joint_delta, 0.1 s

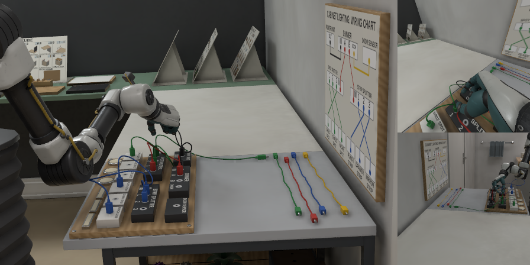R joints 20 9 92 1 -56 59, 617 -291 942, 50 40 -77, 70 -71 8, 12, tips 15 28 124, 15 66 125, 6 43 74, -10 40 66, -21 39 59. Torso joints 397. Base. Camera -942 -868 1363, 93 27 -25, 27 -96 -6

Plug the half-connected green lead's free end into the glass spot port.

R557503512461461362501t500500500i500500500m500500500r500500500l500500500 B500500500
